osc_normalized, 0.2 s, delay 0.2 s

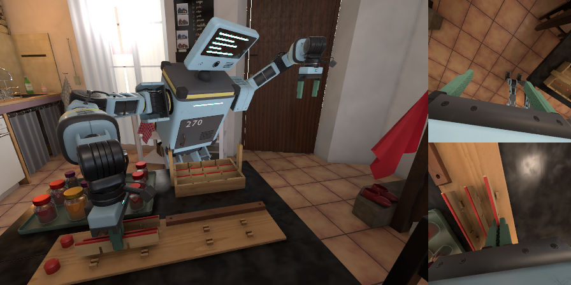R 597 -504 811, -1 -1 -100, 93 -37 0, 3. L 465 367 1079, 0 0 -100, 0 -100 0, 110. Base. Camera 1002 -505 1172, -79 51 -33, 55 84 -1

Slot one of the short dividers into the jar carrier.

[-0.132, 0.297, 0.018, -0.009, 0.004, -0.292, 0.99, 0.000, 0.000, 0.000, 0.000, 0.000, 0.000, -1.00, 0.000, 0.000, 0.000]
